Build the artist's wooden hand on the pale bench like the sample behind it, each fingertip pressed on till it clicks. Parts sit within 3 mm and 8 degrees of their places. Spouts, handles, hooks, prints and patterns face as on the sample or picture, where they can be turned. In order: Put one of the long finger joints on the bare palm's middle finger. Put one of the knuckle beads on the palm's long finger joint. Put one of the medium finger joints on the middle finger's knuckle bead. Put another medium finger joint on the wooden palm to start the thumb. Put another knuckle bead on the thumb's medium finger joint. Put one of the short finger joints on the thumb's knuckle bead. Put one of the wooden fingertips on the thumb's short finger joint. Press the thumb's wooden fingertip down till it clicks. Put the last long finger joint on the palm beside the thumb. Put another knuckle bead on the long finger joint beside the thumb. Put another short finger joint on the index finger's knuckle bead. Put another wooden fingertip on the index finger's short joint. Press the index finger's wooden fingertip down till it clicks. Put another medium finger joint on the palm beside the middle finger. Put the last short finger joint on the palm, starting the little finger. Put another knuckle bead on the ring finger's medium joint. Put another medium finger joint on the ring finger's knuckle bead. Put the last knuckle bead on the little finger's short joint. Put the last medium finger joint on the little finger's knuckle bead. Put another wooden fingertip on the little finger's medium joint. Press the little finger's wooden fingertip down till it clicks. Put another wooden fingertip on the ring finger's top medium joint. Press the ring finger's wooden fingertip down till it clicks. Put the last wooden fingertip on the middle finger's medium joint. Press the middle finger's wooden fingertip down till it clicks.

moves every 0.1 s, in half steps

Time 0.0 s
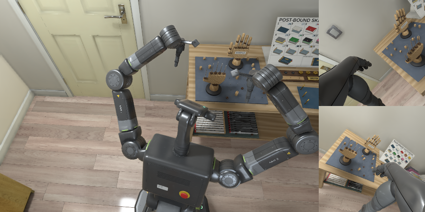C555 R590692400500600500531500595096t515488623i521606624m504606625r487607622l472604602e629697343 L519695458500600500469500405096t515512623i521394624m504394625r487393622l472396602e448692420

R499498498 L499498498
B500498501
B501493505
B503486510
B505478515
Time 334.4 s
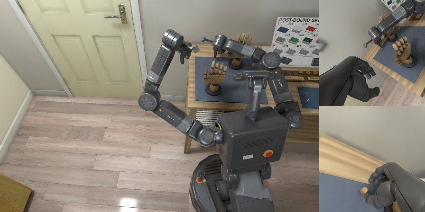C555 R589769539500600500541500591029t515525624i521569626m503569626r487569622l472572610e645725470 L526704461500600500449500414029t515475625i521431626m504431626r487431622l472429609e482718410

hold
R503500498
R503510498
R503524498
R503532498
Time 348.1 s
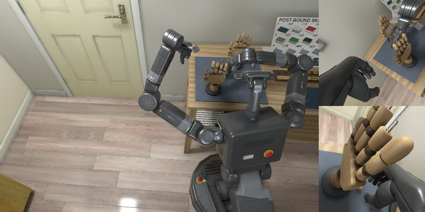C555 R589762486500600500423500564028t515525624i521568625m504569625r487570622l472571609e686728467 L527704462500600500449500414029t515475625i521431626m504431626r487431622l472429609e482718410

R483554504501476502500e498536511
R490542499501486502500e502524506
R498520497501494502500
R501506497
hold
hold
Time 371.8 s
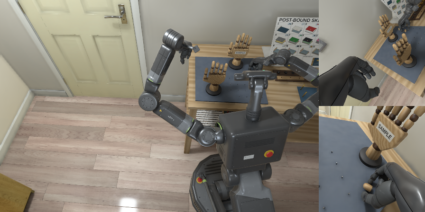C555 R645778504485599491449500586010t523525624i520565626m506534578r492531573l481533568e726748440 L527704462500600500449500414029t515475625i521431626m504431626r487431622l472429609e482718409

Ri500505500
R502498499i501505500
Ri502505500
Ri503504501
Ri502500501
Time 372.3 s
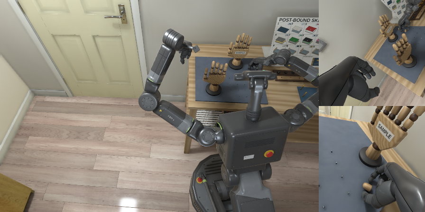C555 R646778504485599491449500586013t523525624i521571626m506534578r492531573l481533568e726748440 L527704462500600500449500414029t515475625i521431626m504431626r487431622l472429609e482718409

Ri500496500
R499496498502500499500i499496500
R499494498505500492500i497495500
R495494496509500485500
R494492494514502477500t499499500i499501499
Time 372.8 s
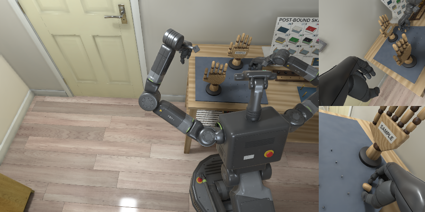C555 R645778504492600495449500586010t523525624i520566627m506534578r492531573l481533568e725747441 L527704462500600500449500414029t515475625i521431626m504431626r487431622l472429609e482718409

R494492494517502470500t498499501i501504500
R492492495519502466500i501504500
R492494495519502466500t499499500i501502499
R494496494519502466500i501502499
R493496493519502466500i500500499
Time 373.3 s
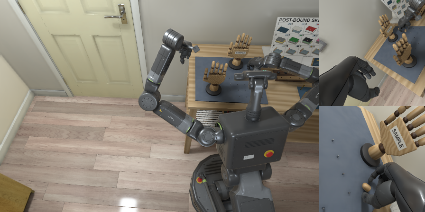C555 R645777504521597511451501587014t522523624i521571626m506534578r492531573l481533568e720743447 L527704462500600500449500414029t515475625i521431626m504431626r487431622l472429609e482717409

R491496494519500466500e466478532
R491498494519500466500e463474531
R494500494518502465500e459478533
R494502494518502465500
R494502494518502465500
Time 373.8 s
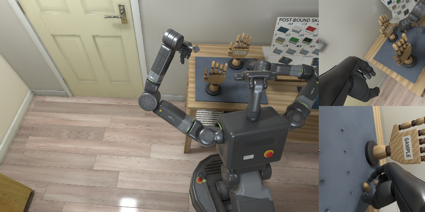C555 R644776503549583526452501588014t522523624i521570625m506534578r492531573l481533568e711738455 L527704462500600500449500414029t515475625i521431626m504431626r487431622l472429609e482718410

R494502494519502466500
R492502495518502469500
R495504496516500473500
R498504497510500479500e470488517
R500502496506500487500
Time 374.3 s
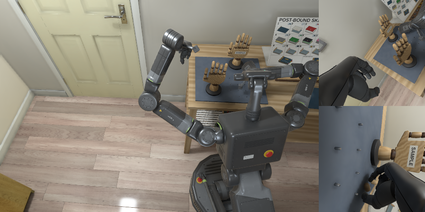C555 R643777503567565535453501588014t522523624i521570625m506534578r492531573l481533568e701735462 L527704462500600500449500414029t515475625i521431626m504431626r487431622l472429609e482718410

hold
hold
hold
R502500499e497494499
R501502502e496484498
Re497492499
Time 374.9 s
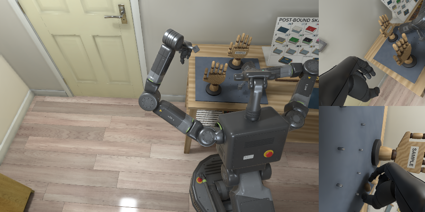C555 R643777503568564535453501588014t522523624i521570625m506534578r492531573l481533568e700733462 L527704462500600500449500414029t515475625i521431626m504431626r487431622l472429609e482718410

R502498499
hold
hold
Rt499506500i501496500
Rt499509501
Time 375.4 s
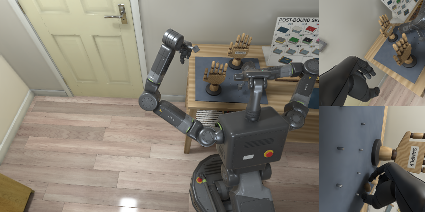C555 R643777503568564535453501588012t521524624i521569625m506534578r492531573l481533568e700733462 L527704462500600500449500414029t515475625i521431626m504431626r487431622l472429609e482718410

Rt499509501i501496501
Rt500507500i500496500
Ri500496500
Ri499496500
Rt500502500i499496500
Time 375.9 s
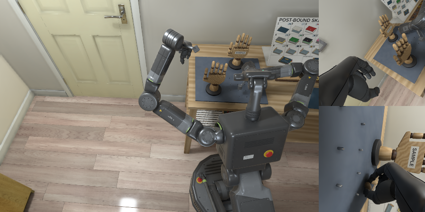C555 R643777503568564535453501588000t521534625i522564626m506534578r492531573l481533568e700733462 L527704462500600500449500414029t515475625i521431626m504431626r487431622l472429609e482718410

Ri499496500
Rt500504499i500495500
Rt500505498i500495499
Rt501505498
Rt502505498
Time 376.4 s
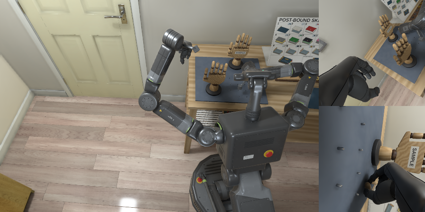C555 R643777503568564535453501588000t521534625i521562627m506534578r492531573l481533568e700733462 L527704462500600500449500414029t515475625i521431626m504431626r487431622l472429609e482718410

hold
hold
hold
hold
R501494497
R501490497
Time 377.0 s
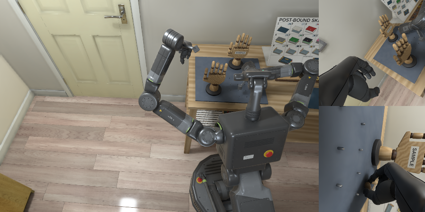C555 R643777503568564535453502588000t522534624i521562627m506534578r492531573l481533568e700733462 L527704462500600500449500414029t515475625i521431626m504431626r487431622l472429609e482718410

hold
hold
hold
R502496499498502504500
R503494501495502510500
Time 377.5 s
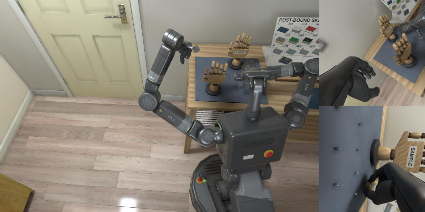C555 R643776503567566534454502589000t522534624i521562627m506534578r492531573l481533568e700732461 L527704462500600500449500414029t515475625i521431626m504431626r487431622l472429609e482718410

R506490501491504520500
R506490501488506526500
R506490501486506530500
R507492503486506533500
R508492502485506536500
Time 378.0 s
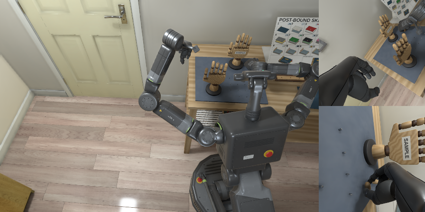C555 R644775503550584523458500591000t522534624i521562627m506534578r492531573l481533568e707734457 L527704462500600500449500414029t515475625i521431626m504431626r487431622l472429609e482718410

R508494502485506536500
R507494500487506535500
R508494502487508535500
R508494502487506535500
R507496500488506534500
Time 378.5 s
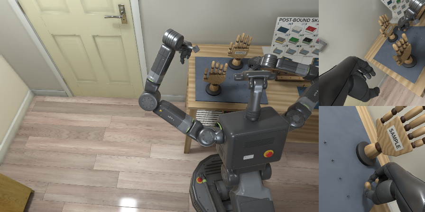C555 R644775503522597509463500593000t522534624i521562627m506534578r492531573l481533568e716739450 L527704462500600500449500414029t515475625i521431626m504431626r487431622l472429609e482718410

R509498499488506534500
R507498500488506536500
R507500500488506536500e527512468
R507500500489506535500
R507500500491506534500
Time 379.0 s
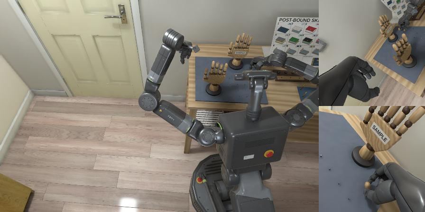C555 R645775503491600499468498595000t522534624i521562627m506534578r492531573l481533568e724743442 L527704462500600500449500414029t515475625i521431626m504431626r487431622l472429609e482717409

R507504500489506535500
R507502500489506535500
R507502500489504535500
R506502498492504536500
R506504498492506536500
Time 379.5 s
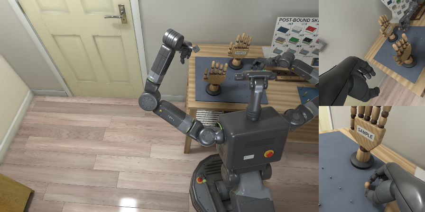C555 R645776503460591492473497596000t522534624i521562627m506534578r492531573l481533568e730748434 L527704462500600500449500414029t515475625i521431626m504431626r487431622l472429609e482718409

R506506498492506536500
R506506498493504533500
R504504500496504524500
R503502498496504517500
hold
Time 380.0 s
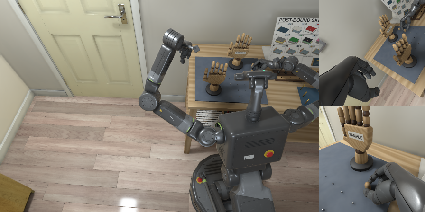C555 R646777503441580489478497597000t522534624i521562627m506534578r492531573l481533568e733751427 L527704462500600500449500414029t515475625i521431626m504431626r487431622l472429609e482718409

R502498499499500503500
R500498500
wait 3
R498498497
hold
R498496497
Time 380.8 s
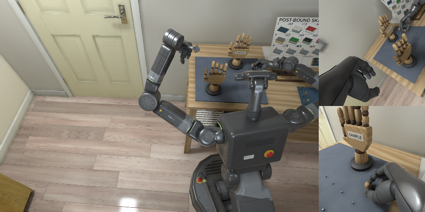C555 R646777503441580489478496597000t522534624i521562627m506534578r492531573l481533568e733751427 L527704462500600500449500414029t515475625i521431626m504431626r487431622l472429609e482718409

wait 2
R499498498
R499500498503500505500
R501504497509500511500
R502506496510500512500
R502504496
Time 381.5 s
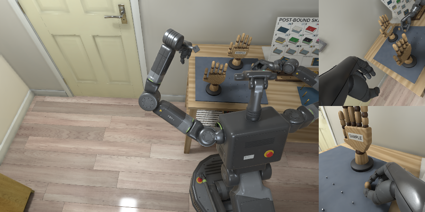C555 R646778503437577492478492597000t522534624i521562627m506534578r492531573l481533568e734752424 L527704462500600500449500414029t515475625i521431626m504431626r487431622l472429609e482718409

hold
hold
hold
R499498498
Rt502492500i500505500
Rt504489500
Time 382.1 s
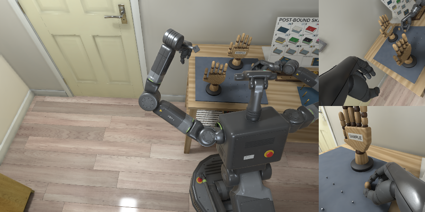C555 R646778503435576493478490597000t522534624i521563627m506534578r492531573l481533568e735752424 L527704462500600500449500414029t515475625i521431626m504431626r487431622l472429609e482718409

Rt505488500
Rt500492500i500504500
Rt497498500i500504499
Rt496500500
Rt497501500i500501499
